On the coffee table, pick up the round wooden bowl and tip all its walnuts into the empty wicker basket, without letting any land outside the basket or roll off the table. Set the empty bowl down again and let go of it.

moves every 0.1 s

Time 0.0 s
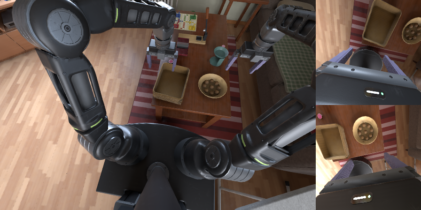C567 R606642358500600500599500483110e587547286 L508644363500600500599500483110e457544311

R500502502500500500460 L500502502
R504506502500501501460 L500501502
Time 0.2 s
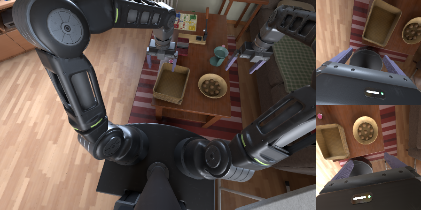C567 R607642358500600501598501483110e587547286 L507644363500600500599500483110e457544311

R509515502501502502460
R514526502501503503500
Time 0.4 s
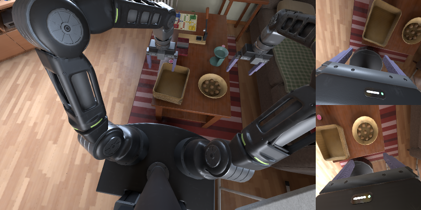C567 R609646358498600501598503481100e588548287 L507644363500600500599500483110e457544311

R517534502502505503460
R521539503503506504460
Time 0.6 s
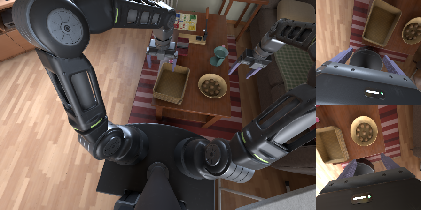C567 R613654358495600503597506477082e590551289 L507644363500600500599500483110e457544311

R522542502503506505460
R523544503503507506460
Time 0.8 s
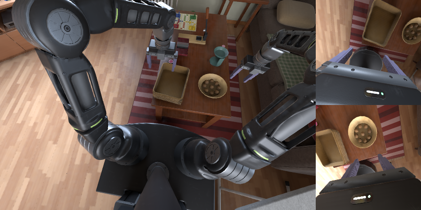C567 R618664358491599505596510472064e593555292 L507644363500600500599500483110e457544311

R522544503503507506462
R521544503503507506500
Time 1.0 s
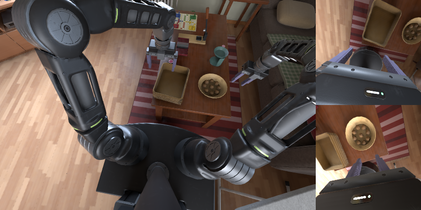C567 R623674358486599508593516467046e598560296 L507644363500600500599500483110e457544311

R521544505504508506500
R521545505504508506500
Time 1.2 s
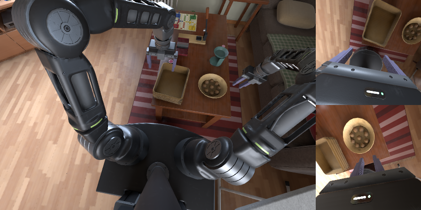C567 R627683359482598512590521462030e603567298 L507644363500600500599500483110e457544311

R519545505504509507500
R517545507505510507500
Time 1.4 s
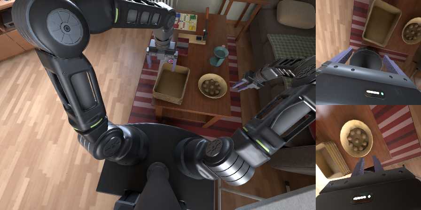C567 R631693360477596516586528457030e608575300 L507644363500600500599500483110e457544311

R516546508505511508500
R514545509506512509500
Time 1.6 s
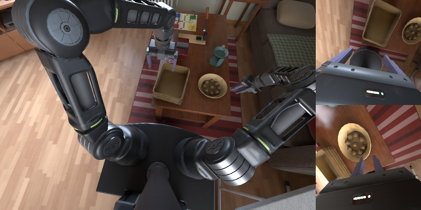C567 R634703361472594521580535451030e612585300 L507644363500600500599500483110e457544311

R511543510506512510500
R506537511506512509500
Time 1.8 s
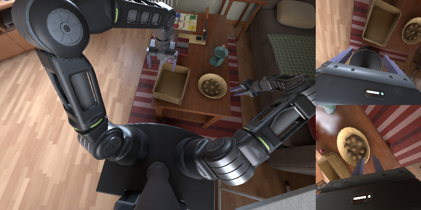C567 R636712363467590528572543445030e617595300 L507644363500600500599500483110e457544311

R502531511506512509500
R499523510505510508500
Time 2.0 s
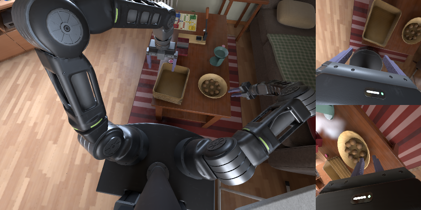C567 R636718365464587535564550441030e619603298 L507644363500600500599500483110e457544311

R498516509503507506500
R499509507502504503500
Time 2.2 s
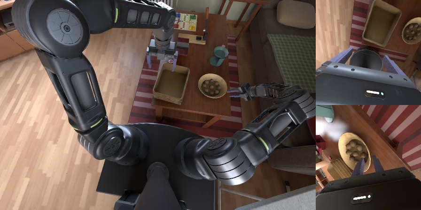C567 R635721366462585538559553440030e620608298 L507644363500600500599500483110e456544311

R500504504501502501500
R501502502
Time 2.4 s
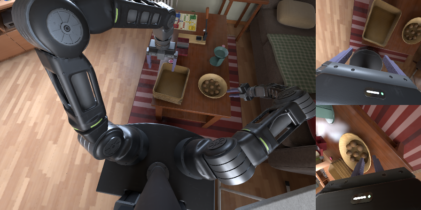C567 R635721367462584539559554440030e620609297 L507644363500600500599500483110e457544311

hold
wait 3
R501504503
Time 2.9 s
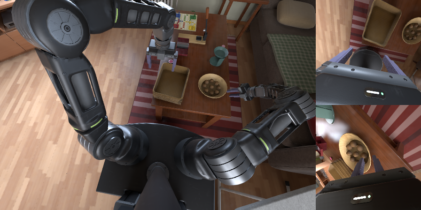C567 R635721367462584539559554440030e620609297 L507644363500600500599500483110e457544311

hold
hold
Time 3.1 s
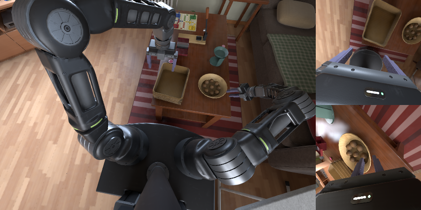C567 R635721367462584539559554440030e620609297 L507644363500600500599500483110e457544311

hold
R499510505
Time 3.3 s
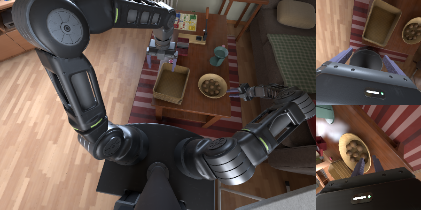C567 R635722367463584539559554440030e620609297 L507644363500600500599500483110e457544311

R495519509
R493524511
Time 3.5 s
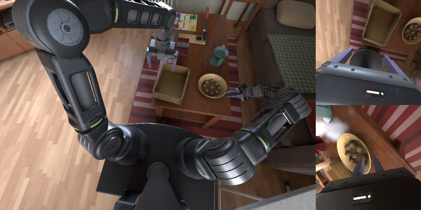C567 R633726369462584539559554440030e619613299 L507644363500600500599500483110e457544311

R493524511
R494522511
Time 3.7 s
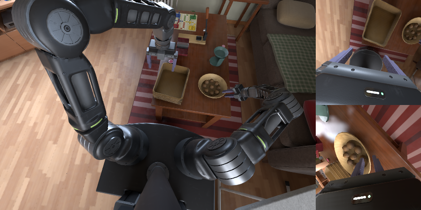C567 R631731371462584538559554440030e618618300 L507644363500600500599500483110e457544311

R495520511
R496517509
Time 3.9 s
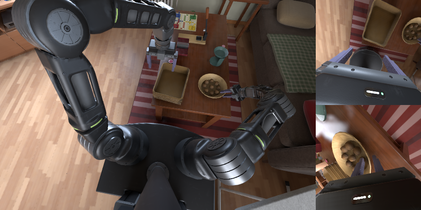C567 R630735372462584538559554440030e616622301 L507644363500600500599500483110e457544311

R497514508
hold
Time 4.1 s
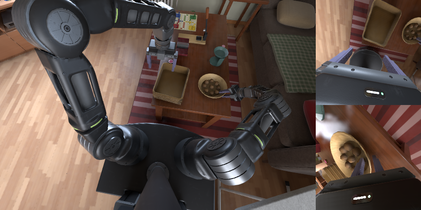C567 R629737374462584538559554440030e615625302 L507644363500600500599500483110e457544311

R501505503
hold
hold
